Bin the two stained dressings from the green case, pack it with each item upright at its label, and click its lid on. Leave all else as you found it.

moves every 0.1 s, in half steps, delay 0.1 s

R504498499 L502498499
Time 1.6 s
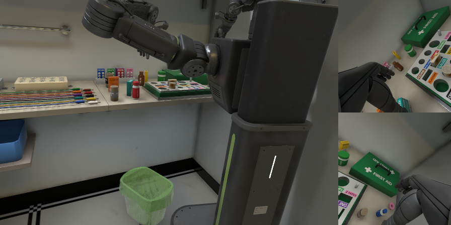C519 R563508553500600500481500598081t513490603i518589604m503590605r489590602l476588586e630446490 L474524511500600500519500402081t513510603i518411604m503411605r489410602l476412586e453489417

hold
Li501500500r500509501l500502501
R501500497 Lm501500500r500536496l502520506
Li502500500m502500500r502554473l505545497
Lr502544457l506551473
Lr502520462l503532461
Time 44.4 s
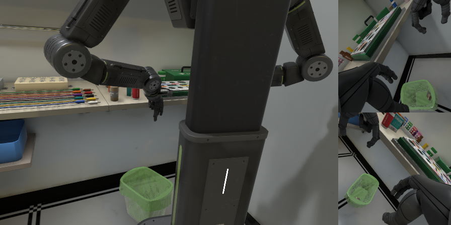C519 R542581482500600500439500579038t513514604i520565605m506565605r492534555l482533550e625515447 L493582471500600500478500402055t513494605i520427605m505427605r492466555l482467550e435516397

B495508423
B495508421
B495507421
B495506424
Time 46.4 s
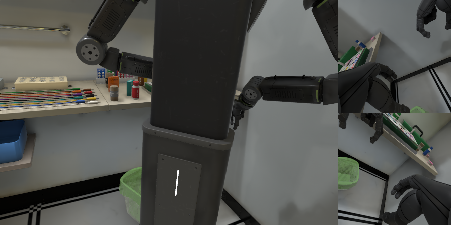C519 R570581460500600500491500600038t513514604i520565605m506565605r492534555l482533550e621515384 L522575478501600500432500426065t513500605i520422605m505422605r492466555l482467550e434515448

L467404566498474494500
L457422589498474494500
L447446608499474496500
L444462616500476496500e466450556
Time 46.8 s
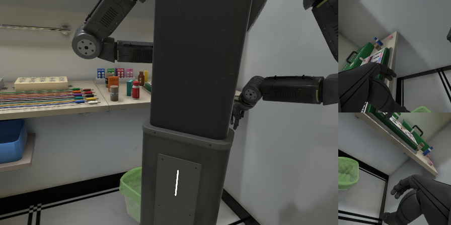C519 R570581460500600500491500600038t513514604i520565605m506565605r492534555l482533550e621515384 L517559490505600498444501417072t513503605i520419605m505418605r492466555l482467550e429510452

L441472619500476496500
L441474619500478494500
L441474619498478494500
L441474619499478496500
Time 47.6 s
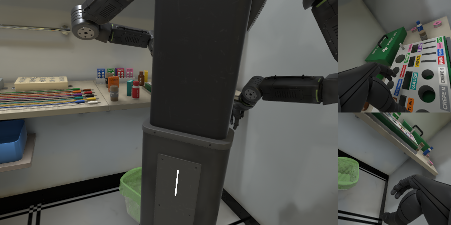C519 R570581461500600500491500600038t513514604i520565605m506565605r492534555l482533550e621515384 L495550533511599498469502405072t513503605i520419605m505418605r492466555l482467550e421495469

L443474618500476496500
L443474618500478496500
L442474617499478496500
L442474617499478496500
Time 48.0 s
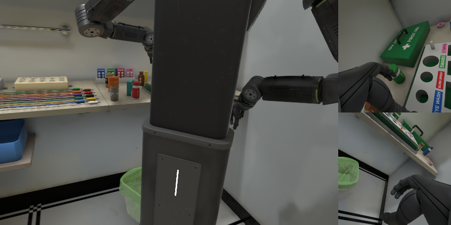C519 R570581461500600500491500600038t513514604i520565605m506565605r492534555l482533550e621515384 L485545555515599499483502401072t513503605i520419605m505418605r492466555l482467550e423493475

L442474617500478496500
L442476617500478496500
L443482618500476496500
L444494616499474496500
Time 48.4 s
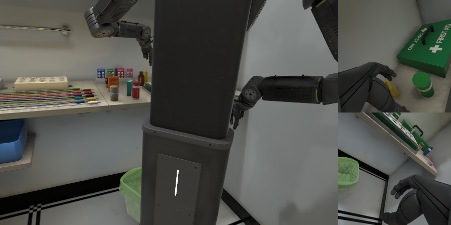C519 R570581461500600500491500600038t513514604i520565605m506565605r492534555l482533550e621515383 L474541576518598500497501400072t513503605i520419605m505418605r492466555l482467550e430493484

L455524594499474496500
L466548569499476498500
L483546534500484500500
L494526513
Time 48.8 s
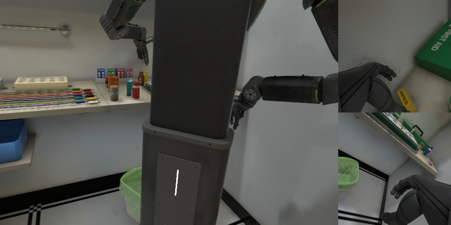C519 R570581461500600500491500600038t513514604i520565605m506565605r492534555l482533550e621515383 L466545592521598501512499401072t513503605i520419605m505418605r492466555l482467550e442494495

hold
hold
hold
hold
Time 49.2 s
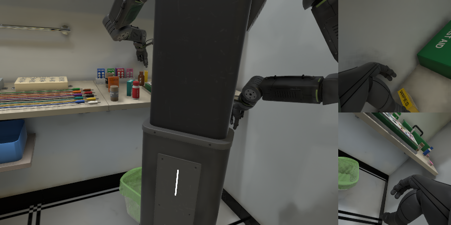C519 R570581460500600500491500600038t513514604i520565605m506565605r492534555l482533550e621515383 L466547593521598502514499401072t513503605i520419605m505418605r492466555l482467550e444495496

hold
hold
L502496495
hold
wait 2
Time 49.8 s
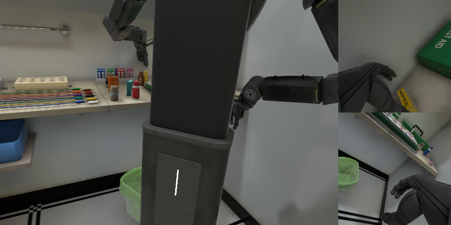C519 R570581461500600500491500600038t513514604i520565605m506565605r492534555l482533550e621515383 L466547593521598502514499401072t513503605i520419605m505418605r492466555l482467550e444495496

L499518496502500499500t500498500i500504500m500503500
L498540494t500492500i500509500m500509500
L500554494t500489500i500513500m500512500
L500552496t500490499i500513500m500512500
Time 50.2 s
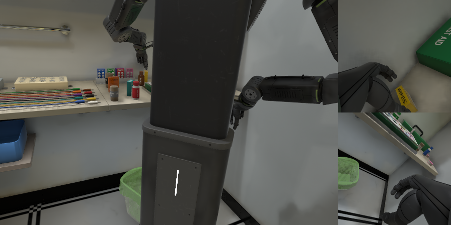C519 R570581461500600500491500600038t513514604i520565605m506565605r492534555l482533550e621515383 L466552593521598503514500401061t513498605i520425605m505424605r492466555l482467550e445496495

L500534496t500490499i500505500m500511500
L501516497t500491500i500505500m500505500
Lt500496500m500504500
Lt500499500i500501500m500501500
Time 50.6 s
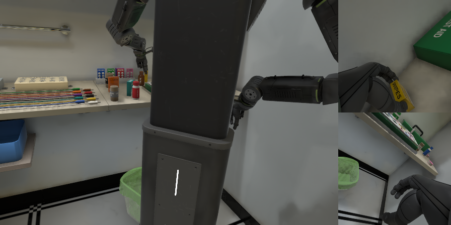C519 R570581461500600500491500600038t513514604i520565605m506565605r492534555l482533550e621515383 L466558592521598503514500401042t513488604i520434605m505434605r492466555l482467550e448498496

Lt500495500i499502500m500504500r500500499l500500499
Lt500489499i499505500m500506499r500500497l500500498
Ll501500498
Lt500487498i500507499m500507498l501500498
Lm500508498r500500498l501500498
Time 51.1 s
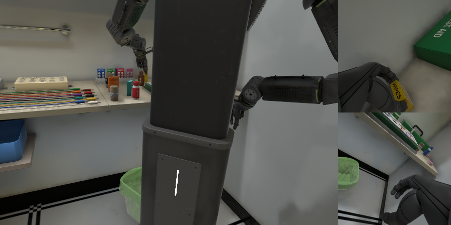C519 R570581460500600500491500600038t513514604i520565605m506565605r492534555l482533550e621515383 L466558592521598503514500401039t513488604i520436606m505436605r492466553l483467548e448498496

Lr500500498l500500498
Lt501487498r500500498l500500498
L501494497500502500500
L501470497500508500500r500500498l500500498
L503440497500516500500
L509412490500528500500
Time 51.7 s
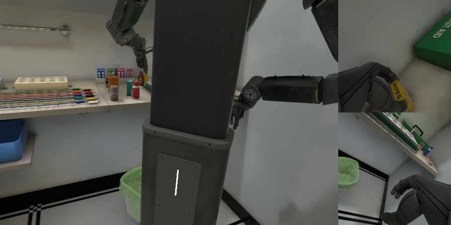C519 R570581461500600500491500600038t513514604i520565605m506565605r492534555l482533550e621515383 L466556592521598502512500401039t513488604i520436605m506436605r492466550l483467545e447498496

L519402482500538500500r499499498l500499499
L535408467500544500500
L551424455500546500500e462476489
L571446439500546500500e466484485
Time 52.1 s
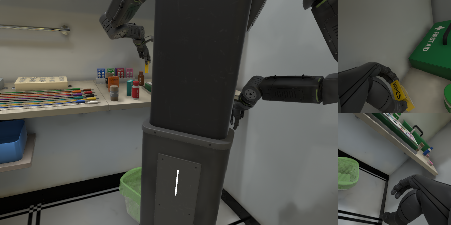C519 R570581460500600500491500600038t513514604i520565605m506565605r492534555l482533550e621515383 L469541590521598499492500400039t513488604i520436605m506436605r492465548l482466544e441493495

L586464428500546500500
L595476419499544498500
L600484415499544498500
L602488414499544498500
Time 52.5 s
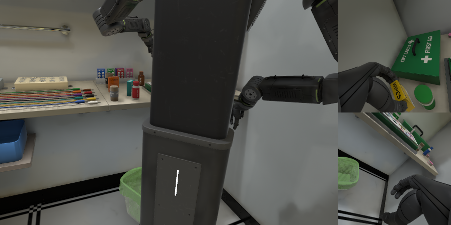C519 R570581461500600500491500600038t513514604i520565605m506565605r492534555l482533550e621515383 L482533579519598494465501406039t513488604i520436605m506436605r491465548l482466544e435491492

L604490413499544498500
L604492413497544499500
L602492414497544499500
L597498418498546501500
